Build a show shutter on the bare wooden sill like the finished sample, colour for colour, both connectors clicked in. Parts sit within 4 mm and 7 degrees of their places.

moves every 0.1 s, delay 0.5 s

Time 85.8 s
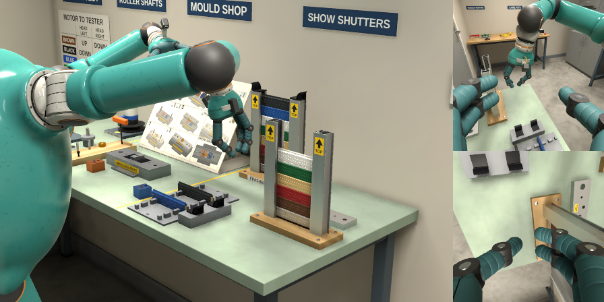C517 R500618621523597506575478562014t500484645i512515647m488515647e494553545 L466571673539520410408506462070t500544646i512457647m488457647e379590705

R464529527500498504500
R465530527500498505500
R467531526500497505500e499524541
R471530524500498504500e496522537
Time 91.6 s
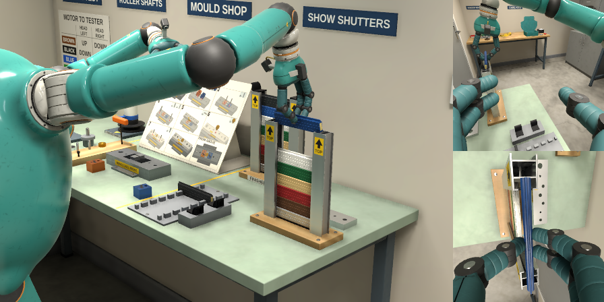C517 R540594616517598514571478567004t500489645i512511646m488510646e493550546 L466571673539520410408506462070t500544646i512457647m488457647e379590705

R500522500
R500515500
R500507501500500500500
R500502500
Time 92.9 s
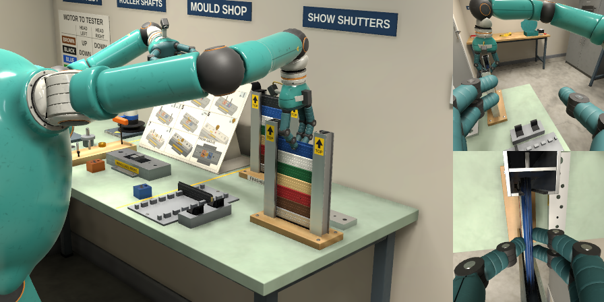C517 R540609617508599506572490568005t500489645i512511646m488511646e496555550 L466571673539520410408506462070t500544646i512457647m488457647e379590705

R449503508504493492500t500499500i500498499m500498499
R454517522503494494500
R461523529502496496500t500498500m500501500
R465526532502498498500
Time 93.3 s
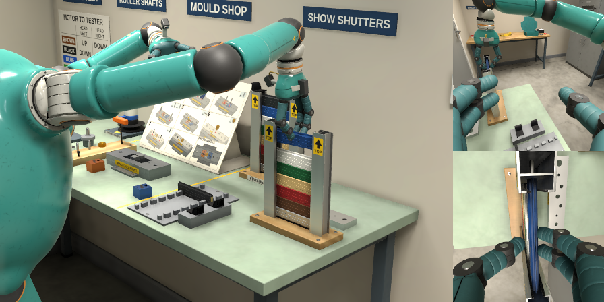C517 R535601614511599508570487570015t500486645i512518648m488519648e492550541 L466571674539520410408506462070t500544646i512457647m488457647e379590705

R467528533501499499500
R469529534e518513535
R470530535500500502500e516513540
R472531535499501503500e515517543
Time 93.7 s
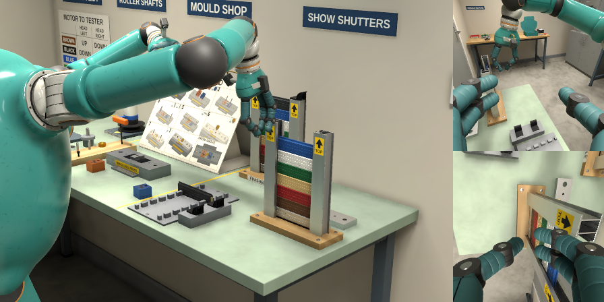C517 R516602617521597513562476575012t500485645i512514646m488514646e488549536 L466570673539520410408506462070t500544646i512457647m488457647e379590705

R473531535499502503500
R474534535498503504500
R476532535498504505500
R476534534498504506500
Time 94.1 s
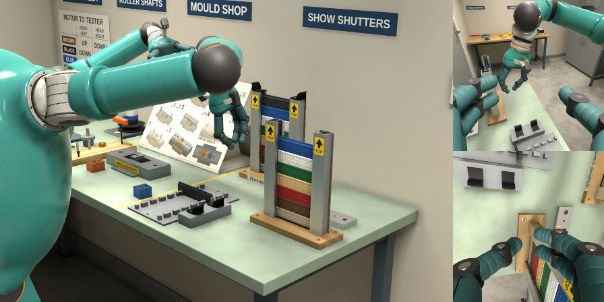C517 R500616633523596515560474575014t500484645i512514646m488515646e497555552 L466571673539520410408506462070t500544646i512457647m488457647e379590705

R477534533498504506500
R479535532498505506500
R483536528498505506500
R490533518498503504500
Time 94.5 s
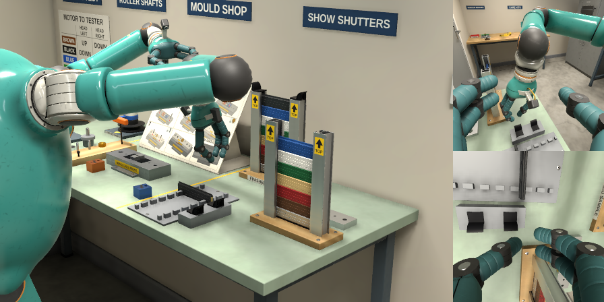C517 R488630648518598512564479574014t500484645i512514646m488515646e501565573 L466571673539520410408506462070t500544646i512457647m488457647e379590705

R496527508499502502500e496513512
R499520502
R500513501
R500507500
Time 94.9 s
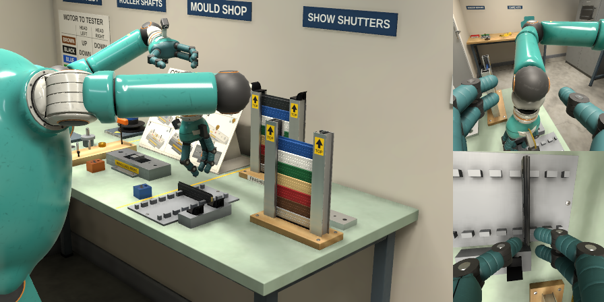C517 R479643661511599507570487570014t500484645i512514646m488515646e500574587 L466571673539520410408506462070t500544646i512457647m488457647e379590705

hold
hold
hold
hold
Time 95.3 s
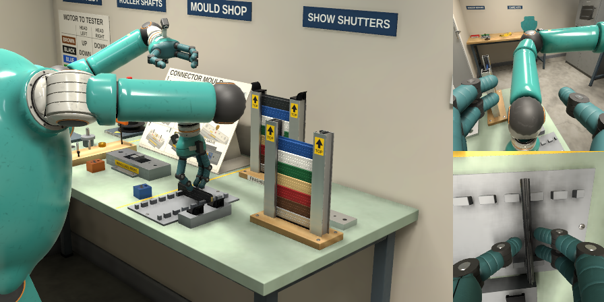C517 R476655666507600505573492568014t500484645i512514646m488515646e498581594 L466570673539520410408506462070t500544646i512457647m488457647e379590705

R501501500t500504500i500497500m500496500
Ri500496500m500495500
Rt500504500
R500499500t500504500i500496500m500495500
R500489500t500502499i500499499m500498499
R500477500t500508496i500494497m500494497
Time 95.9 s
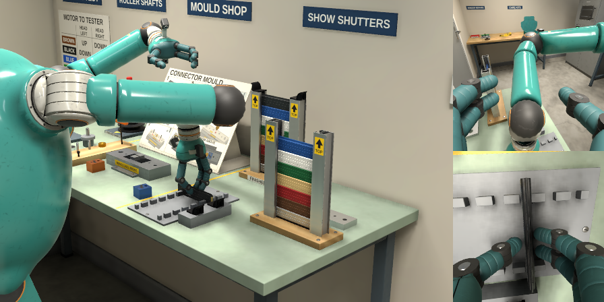C517 R476657666507600505573491568014t500484645i512514646m488515646e498582594 L466571673539520410408506462070t500544646i512457647m488457647e379590705

R501464498501500499500t500514493i500490496m500490495
R503456494502500498500t500515493i500489496m500489495
R506453487502500497500
R510454482503500496500e504471476
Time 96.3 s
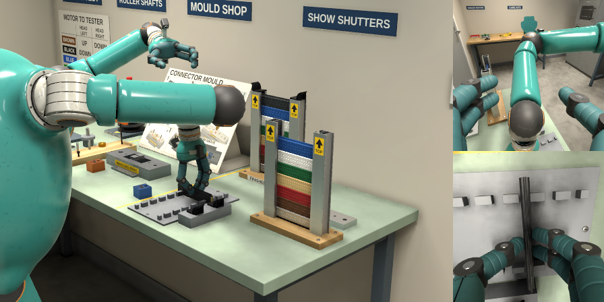C517 R477655666507600505573491568007t500487646i512511647m488511647e498581594 L466571673539520410408506462070t500544646i512457647m488457647e379590705

R514456478503501496500
R516459475503501496500
R519461472503501495500
R521462471504500495500
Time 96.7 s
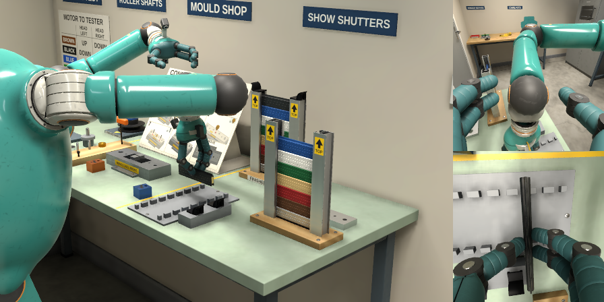C517 R478638663510599508573487568004t500489645i512510646m488510646e500572589 L466571673539520410408506462070t500544646i512457647m488457647e379590705

R523465471504500495500
R525467470503501495500
R528468470503501496500
R530470471503500496500
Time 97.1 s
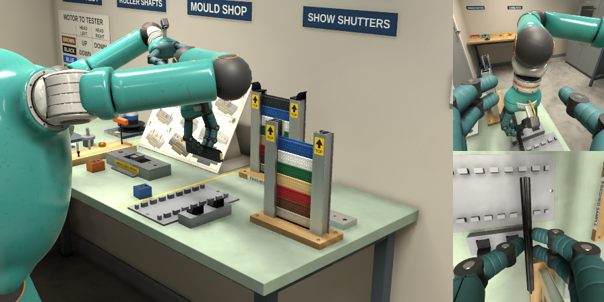C517 R485619653517598513572479566004t500489645i512510646m488510646e500561574 L466571673539520410408506462070t500544646i512457647m488457647e379590705

R532472472503500496500
R533474472502500496500
R536475472502500497500
R539478474501500498500
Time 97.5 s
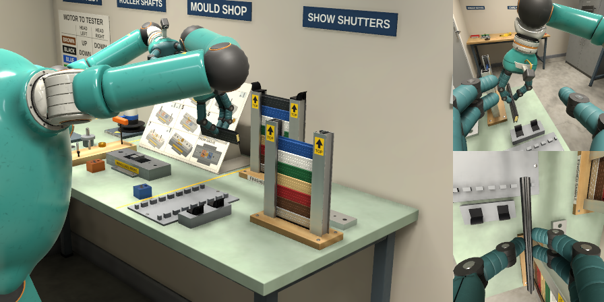C517 R497604640524595519571470564004t500489645i512510646m488510646e497553555 L466571673539520410408506462070t500544646i512457647m488457647e379590705

R542481477
R544485479
R546491482499499501500
R544499486498498503500
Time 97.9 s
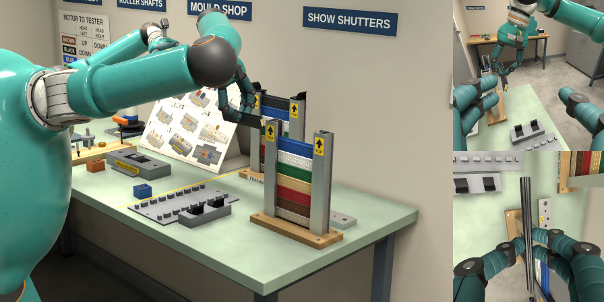C517 R509594629528593522569464563004t500489645i512510646m488510646e492549544 L466571673539520410408506462070t500544646i512457647m488457647e379590705

R533509492498499503500
R519514496498500502500
R507510499499500501500
R502503500
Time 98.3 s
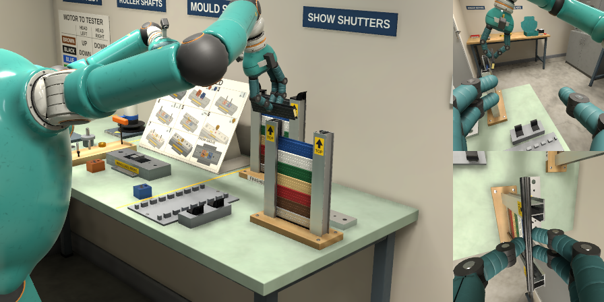C517 R530586618528593523569464563004t500489645i512510646m488510646e489548537 L466571673539520410408506462070t500544646i512457647m488457647e379590705

R500500500
hold
hold
R500503499501499500500
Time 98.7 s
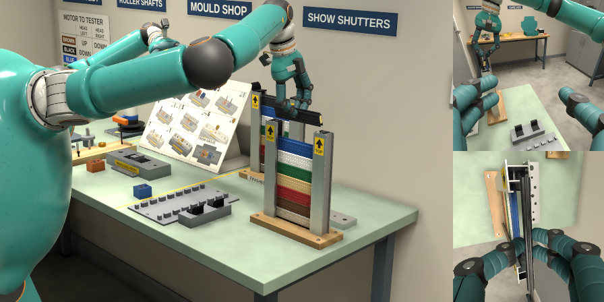C517 R540590616524595521569469565004t500489645i512510646m488510646e491550540 L466571673539520410408506462070t500544646i512457647m488457647e379590705

R499505498
R499505498501499501500
R499503499
R499503499
R499503499498500501500
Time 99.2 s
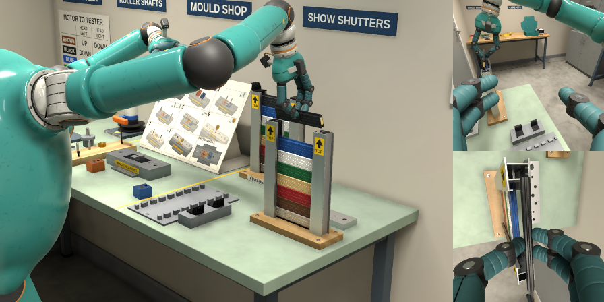C517 R540591616524595522569468565004t500489645i512510646m488510646e490550539 L466571673539520410408506462070t500544646i512457647m488457647e379590705

R501503500496500504500
R503504503495500506500e508501517
R503507504493500507500i500489495e510504520
R503509504493500508500e510506522
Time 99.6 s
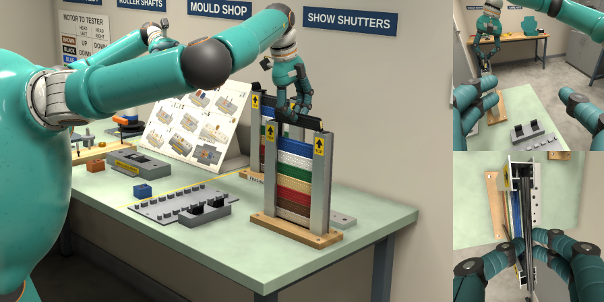C517 R540592616523595523569468565004t500489645i512510646m488510646e490549538 L466571673539520410408506462070t500544646i512457647m488457647e379590705

R502514502494500507500
R502515501496500504500
R501515500
R500512500
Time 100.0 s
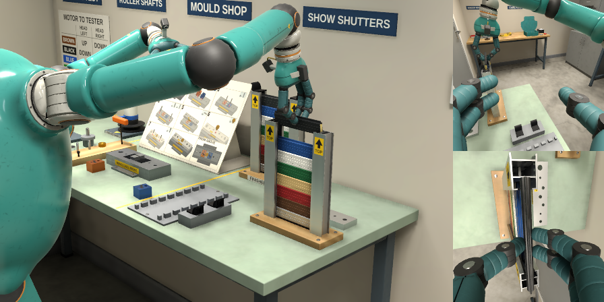C517 R540594616515598515571478567004t500489645i512510646m488510646e493551544 L466571673539520410408506462070t500544646i512457647m488457647e379590705

R500506500
R500502500
hold
hold
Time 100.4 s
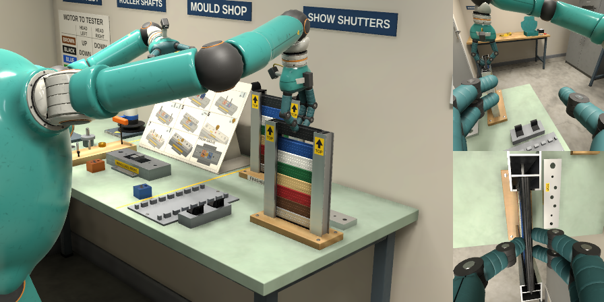C517 R541601617508599509572488569004t500489645i512510646m488510646e495553549 L466571673539520410408506462070t500544646i512457647m488457647e379590705

R500500500t500510496i500492497m500492497
R500498500t500504499i500497499m500497499
R498489498t500499500i500501500m500501500
R493479496500499500500t500498500i500502500m500502500
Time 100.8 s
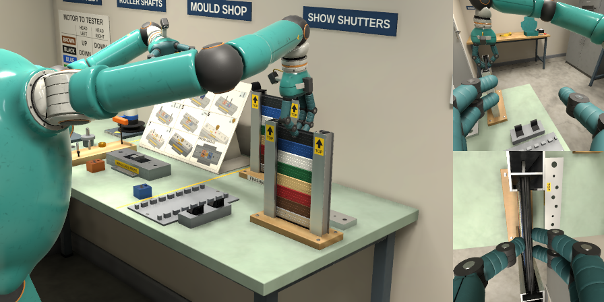C517 R541602617509599509572488568004t500489645i512510646m488510646e495553549 L466571673539520410408506462070t500544646i512457647m488457647e379590705

R479477491501491496500t500497500i500503500m500503500
R465483488502482492500t500496499i500503499m500503499
R454495489501476491500t500491500i500503498m500505498
R453509495500474491500t500491500
R458519504498473492500m500505500
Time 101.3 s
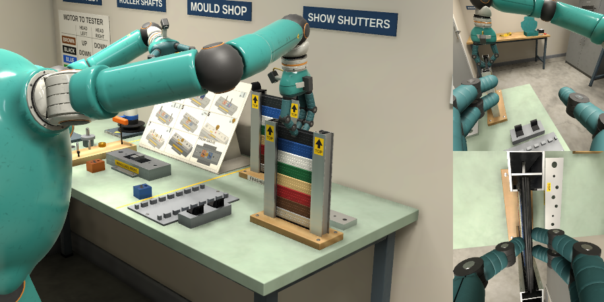C517 R540600616508599509572488569007t500488645i512511646m488511646e495553549 L466571673539520410408506462070t500544646i512457647m488457647e379590705

R462525511497473493500
R466530515495473495500
R469532518494473497500
R473535521493472498500
